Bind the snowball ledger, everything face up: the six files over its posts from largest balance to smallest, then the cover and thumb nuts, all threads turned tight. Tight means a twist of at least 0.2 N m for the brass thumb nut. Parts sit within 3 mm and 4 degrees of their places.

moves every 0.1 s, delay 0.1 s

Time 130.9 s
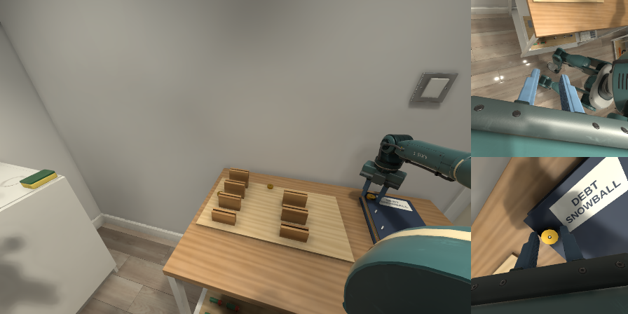C530 R622618375500600500573500432035e612549301 L411544286552582521571472435033e373521202 E472530

R500500500500442500500
R500500500500442500500
R500500500499442500500
R500500500499442500500
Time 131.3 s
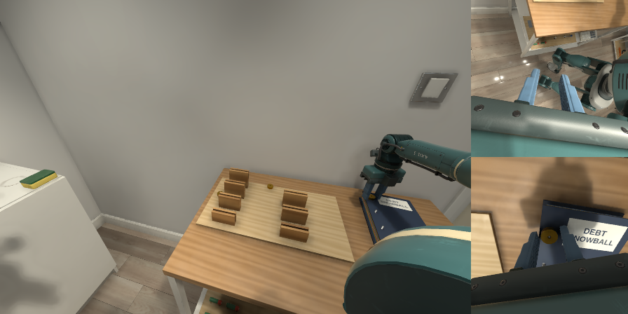C530 R622618375500600500599500514035e612549301 L411544286552582521571472435033e373521202 E472530

R500500500499441500500
R500499500499441500500
R500500500500442501500
R500500500500442501500
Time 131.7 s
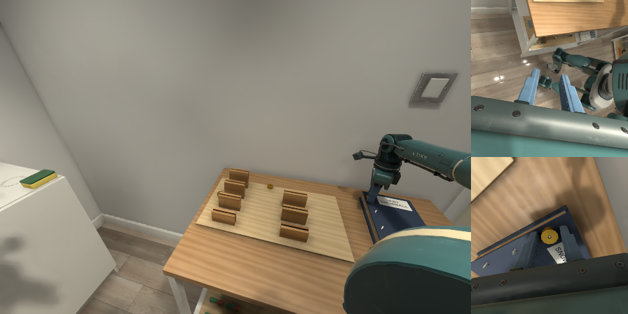C530 R622618375500600500550500586035e612550301 L411544286552582521571472435033e373521202 E472530

R500500500499442500500
R500500500499442500500
R500500500500448500500
R500499500500459500500
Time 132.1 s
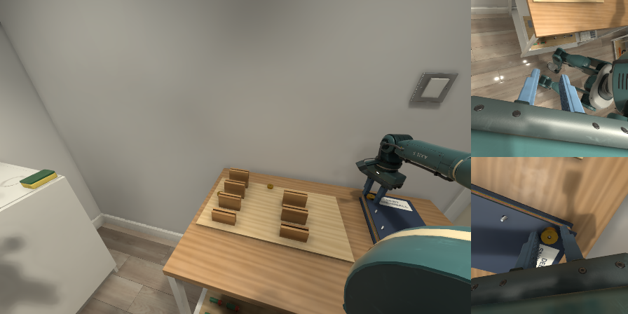C530 R622618375500600500466500594035e612550301 L411544286552583521571472435033e373521202 E472530

R500500500499474500495
R500501500500489500500
R500500500500498500495
hold
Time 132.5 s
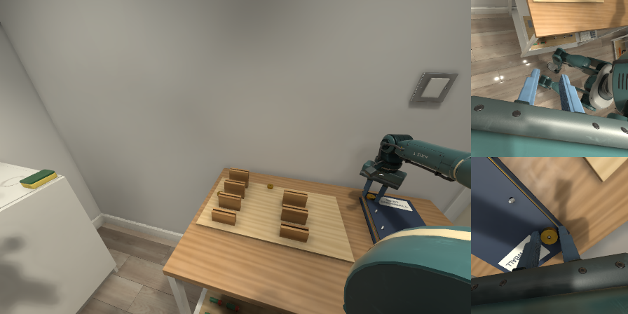C530 R622618375500600500437500578026e612549301 L411544286552583521571472435033e373521202 E472530

R500500500500500500495
hold
R500500500500500500495
hold
R500500500500513500500
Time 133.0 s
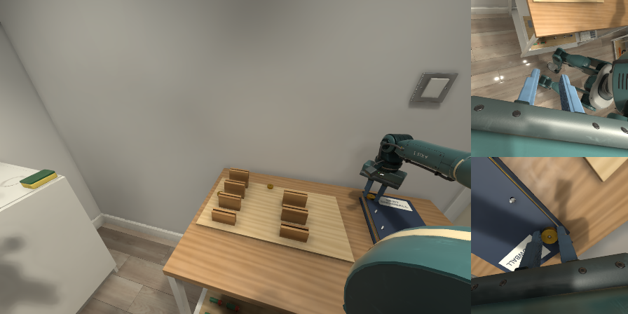C530 R622618375500600500437500578025e612549301 L411544286552582521571472435033e373521202 E472530

R500501500500535500500
R500501500501550500500
R500501500501554500505
R500501500500554500500
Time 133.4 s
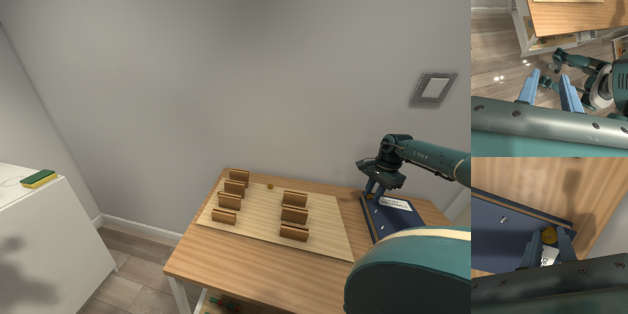C530 R622618375500600500489500599024e612549301 L411544286552582521571472435033e373521202 E472530

R500501500500555500505
R500501500501555500500
R500501500501555500500
R500501500500555500500
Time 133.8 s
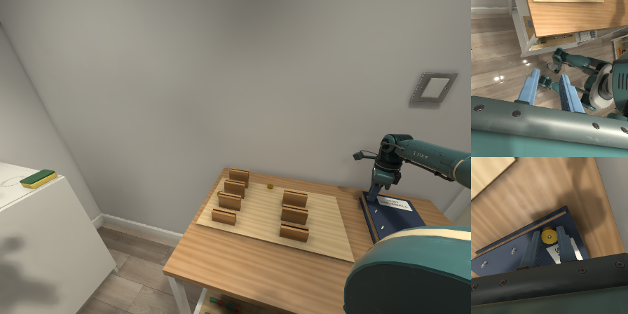C530 R622618375499600500566500575023e612550301 L411544286552582521571472435033e373521202 E472530

R500501500500555500500
R500501500501555500500
R500501500501555499500
R500501500500555499500
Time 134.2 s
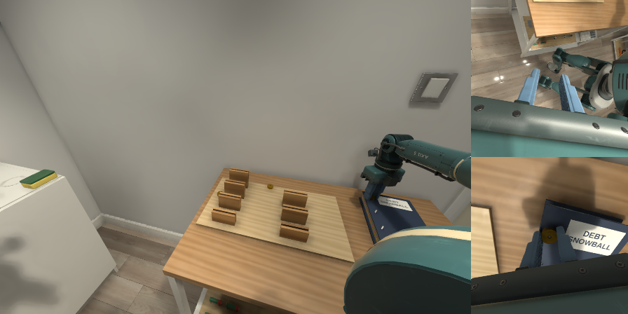C530 R622618375499600500600501501023e612550301 L411544286552582521571472435033e373521202 E472530

R500501500500555500500
R500501500500555500500
R500501500500555500500
R500501500501555500500
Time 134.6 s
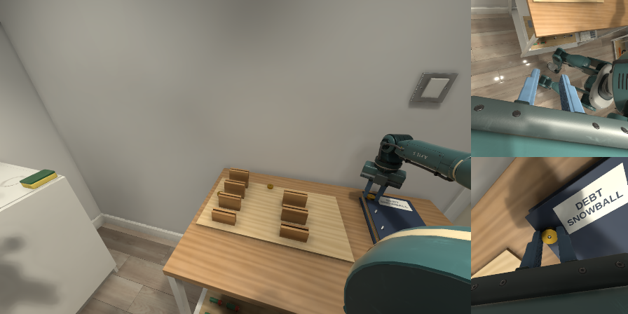C530 R623618375500600500568500427023e612550301 L411544286552582521571472435033e373521202 E472530

R500501500501555500500
R500501500500555500500
R500501500500556500500
R500501500500543500500
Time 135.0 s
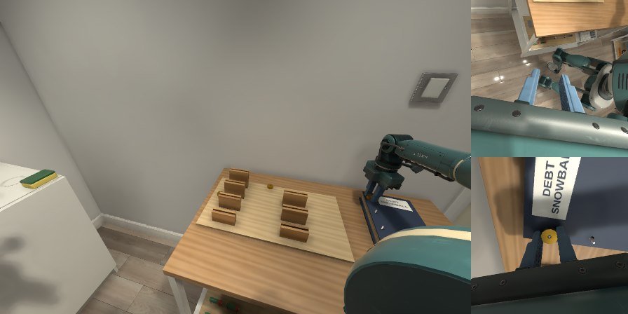C530 R622618375500600500491500400023e612550301 L411544286552582521571472435033e373521202 E472530

R500501500500521500500
hold
hold
R500501500500500500512
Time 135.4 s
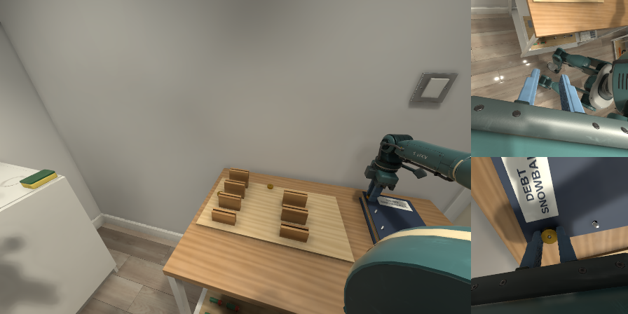C530 R622618375500600500464500407023e612550301 L411544286552582521571472435033e373521202 E472530

hold
hold
hold
R500498500
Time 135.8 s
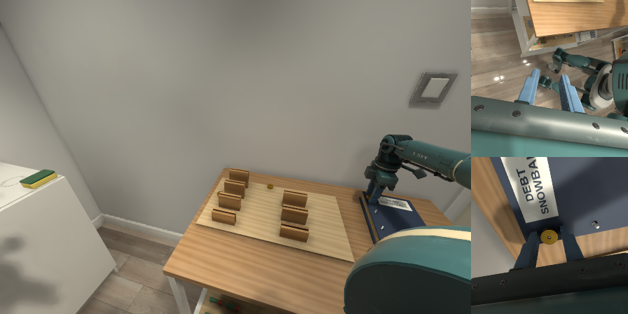C530 R622618375500600500464500407035e612550301 L411544286552582521571472435033e373521202 E472530

R500488501
R499479501500499500505
R489484503500491500500
R477495506500480500500
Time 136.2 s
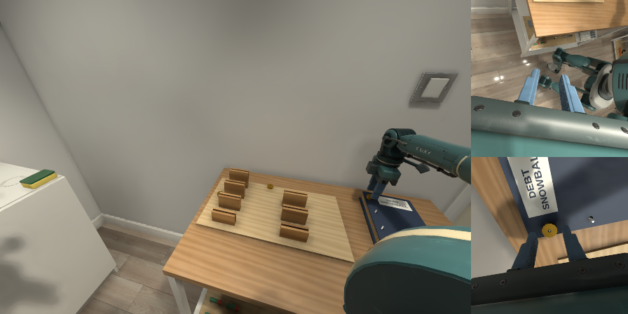C530 R622612375500600500466500406040e612548301 L411544286552582521571472435033e373521203 E472530

R464501509500467500500
R454501512500458500500
R451500513499455500500e489519513
R450500513499454500500e485520517
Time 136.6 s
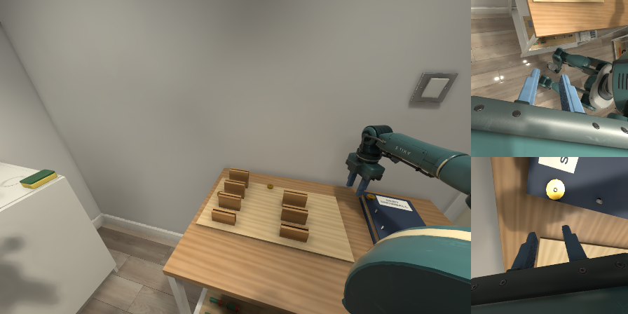C530 R605612379500600500519500402040e611553303 L411544286552583521571472435033e373521203 E472530

R449500514500454501500
R450501513500455501500
R450501513500454500500
R450501513500454500500
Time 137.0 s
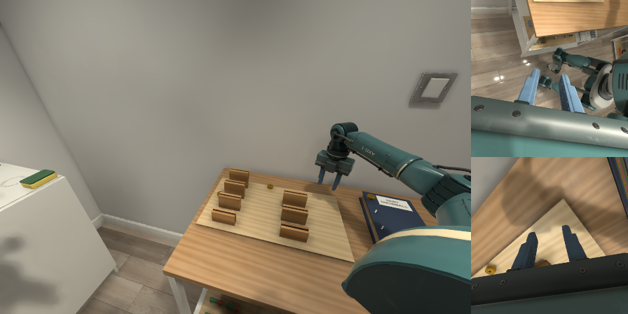C530 R582612385500600500578500438040e603562311 L411544286552583521571472435033e373521202 E472530

R450500513500454500500
R450500513500454500500
R450501513500454501500
R450501513500454501500
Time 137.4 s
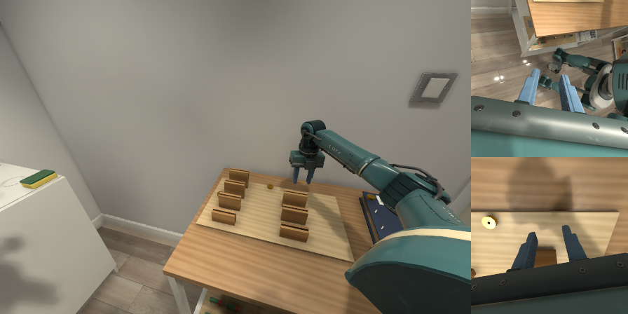C530 R560612391500600500600500505040e590567321 L411544286552583521571472435033e373521202 E472530

R450500513500455500500
R452500512500456500500
R464503510500464500500
R477505506500474500500
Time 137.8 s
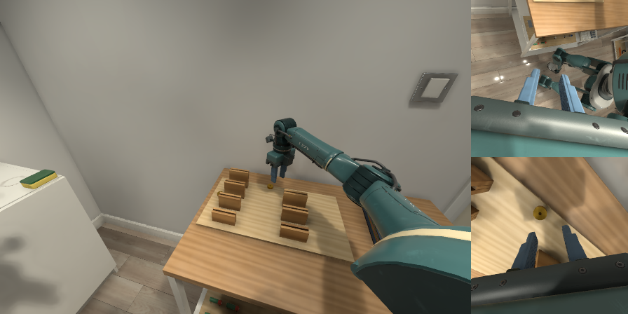C530 R538612396500600499575501566040e575568329 L411544286552583521571472435033e373521202 E472530

R489504503501486500500
hold
hold
hold
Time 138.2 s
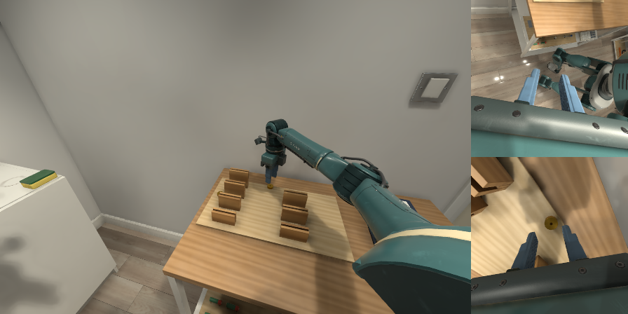C530 R534613397500600500562500579040e569568331 L411544286552583521571472435033e373521202 E472530

R501509502500502501500
R501518503
R501522502500502500500
R501520501
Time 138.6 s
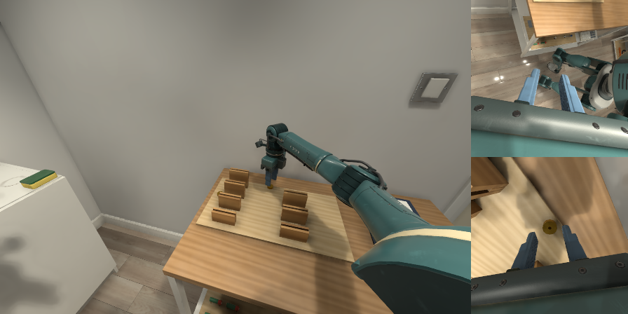C530 R535618398499600500563501577040e569569331 L411544286552583521571472435033e373521202 E472530

R501516501
R500511501500500500460
R500505500
hold
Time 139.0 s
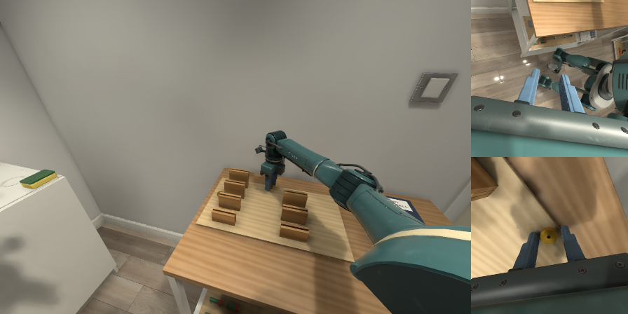C530 R535625399499600500564501577032e568572331 L411544286552582521571472435033e373521202 E472530

R500500500
hold
hold
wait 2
R500490500
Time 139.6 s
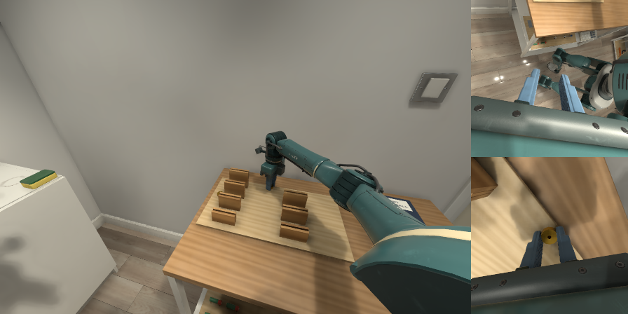C530 R535625398499600500564500577023e568572331 L411544286552582521571472435033e373521202 E472530

R500480500
R500476500
R500477500500499500500
R504477498500495500500
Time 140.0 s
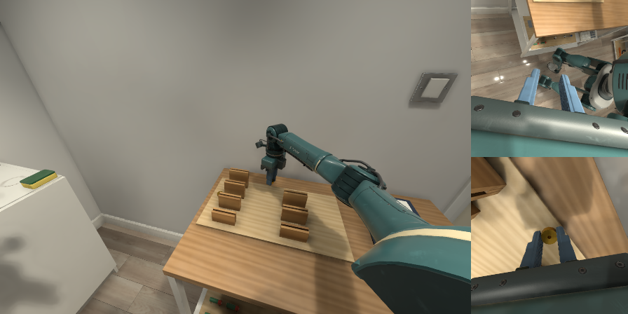C530 R535617398499600500564500577023e569569331 L411544286552582521571472435033e373521202 E472530

R510478495499489500500
R525484488499482500500
R540492481500477500500
R548497477500475500500
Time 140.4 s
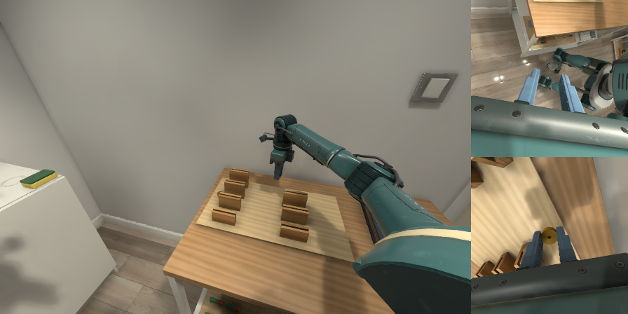C530 R543609395500600500546500589023e575566330 L411544286552582521571472435033e373521202 E472530

R548499476499474500500
R547500477499474500500
R548500477499475500500
R548500477499475500500
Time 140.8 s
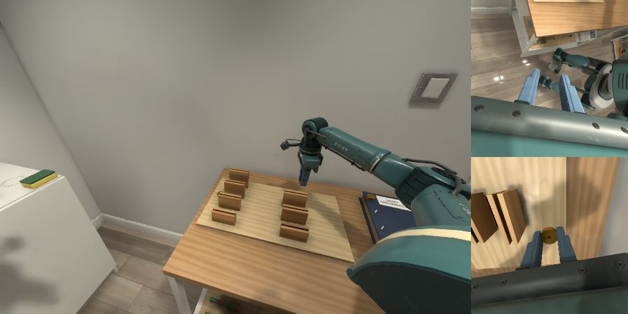C530 R564608384500600500508500600023e595562319 L411544286552582521571472435033e373521202 E472530

R548499477499474500500
R548499477500474500500
R548500477500475501500
R548500477499475500500
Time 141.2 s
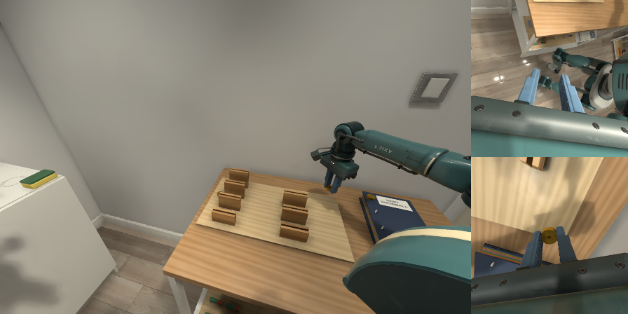C530 R586608374500600500469500595023e610552305 L411544286552582521571472435033e373521202 E472530

R548499477499474500500
R548499477500474500500
R547499477500475500500
R538500481500480500500
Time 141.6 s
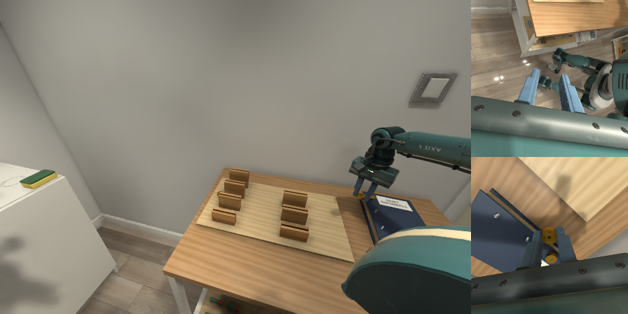C530 R607608364499600500435500576023e616538292 L411544286552582521571472435033e373521202 E472530

R527500487500486500500
R514500494499492499500
R504500498
R500500500
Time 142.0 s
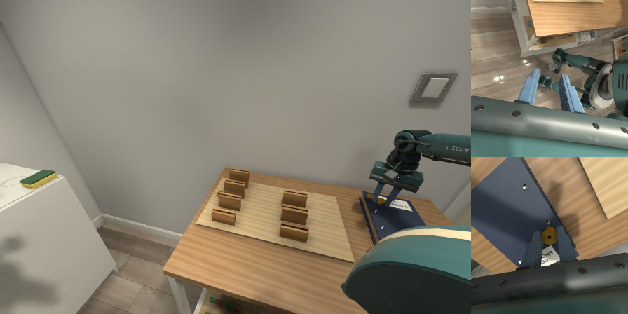C530 R617608359500600500422500563023e618533287 L411544286552582521571472435033e373521202 E472530

hold
R500501500
R499506498500501500500
R498511497500502500500
R498512498501502500500
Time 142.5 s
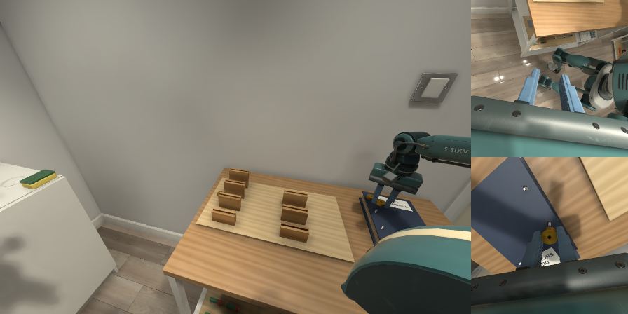C530 R617610359500600499423500564023e618533287 L411544286552583521571472435033e373521202 E472530

R499511499
R500507500500501500500
R500505500
R500505500
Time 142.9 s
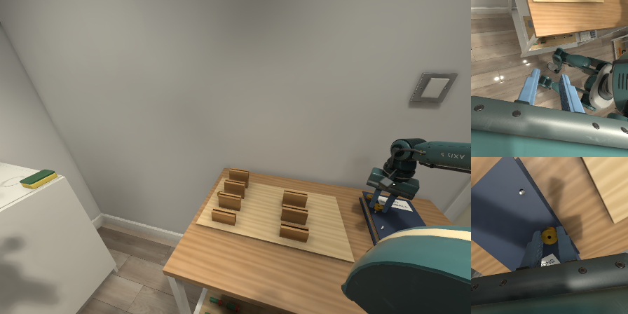C530 R616614358500600500424500565023e617533288 L411544286552583521571472435033e373521202 E472530

R500505500
R500505500
R500505500
R500504500
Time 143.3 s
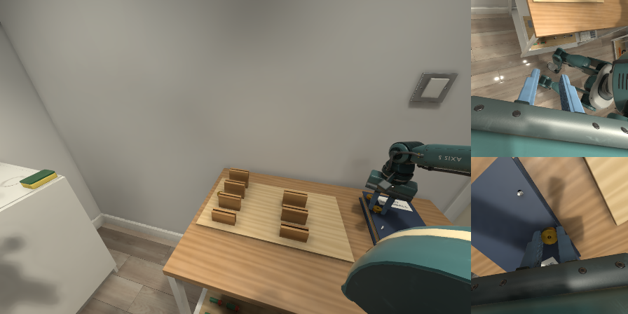C530 R616617358500600500424500565023e617534288 L411544286552583521571472435033e373521202 E472530

R500503499500504500500
R500502499500524500500
R500502499500545500500
R500502500500554500500
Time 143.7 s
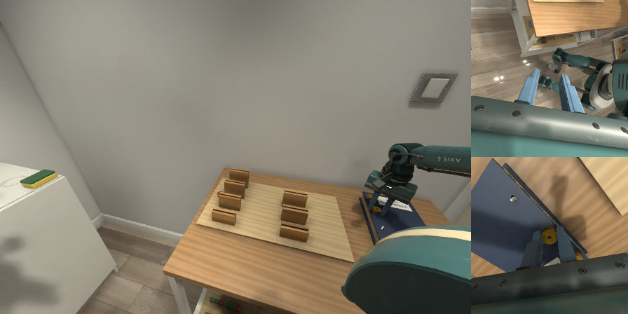C530 R616617358500600500443500582023e617534289 L411544286552582521571472435033e373521202 E472530

R500502500500556500500
R500502500501556500500
R500502500501556500500e500499499
R500502500501556500500
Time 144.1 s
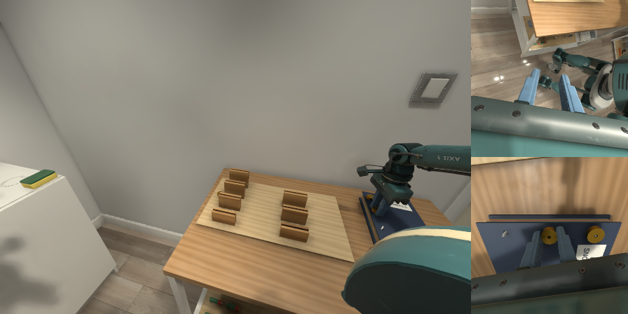C530 R616617358500600500524500597023e617533289 L411544286552582521571472435033e373521202 E472530

R500501500501556500500
R500501500501557500500
R500501500500556499500
R500501500500556499500
